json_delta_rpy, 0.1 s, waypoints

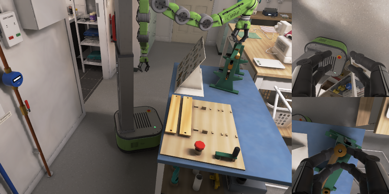R 684 -251 1113, 2 1 -100, 96 -27 2, 23, tips 19 -19 147, 18 20 147, -18 6 143, -18 -6 142. L 135 389 603, -6 -20 -98, 98 19 -10, 40, tips 18 28 147, 18 -27 147, -18 -27 147, -18 27 147. Base. Camera -296 -1485 1574, 20 80 -56, 97 -22 3

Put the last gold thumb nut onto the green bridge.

{"right": {"position": {"x": -5.9, "y": 2.8, "z": -0.2}, "rotation": {"roll": -0.5, "pitch": 1.0, "yaw": -22.2}, "grip": 0.20, "thumb": {"thumb_x": 0.0, "thumb_y": -0.7, "thumb_z": -0.1}, "index": {"index_x": 0.0, "index_y": 2.5, "index_z": 0.3}, "middle": {"middle_x": 0.0, "middle_y": 1.5, "middle_z": 0.0}, "ring": {"ring_x": 0.0, "ring_y": -1.5, "ring_z": 0.1}}, "left": {"position": {"x": 0.3, "y": -0.3, "z": 0.0}, "rotation": {"roll": 0.1, "pitch": -0.3, "yaw": 0.0}, "thumb": {"thumb_x": 0.0, "thumb_y": 0.4, "thumb_z": 0.1}, "index": {"index_x": 0.0, "index_y": -0.3, "index_z": 0.1}, "middle": {"middle_x": 0.0, "middle_y": -0.3, "middle_z": 0.1}, "ring": {"ring_x": 0.0, "ring_y": 0.3, "ring_z": 0.1}}, "base": {"forward": -0.3, "left": -0.5, "turn_left": 0.0}}
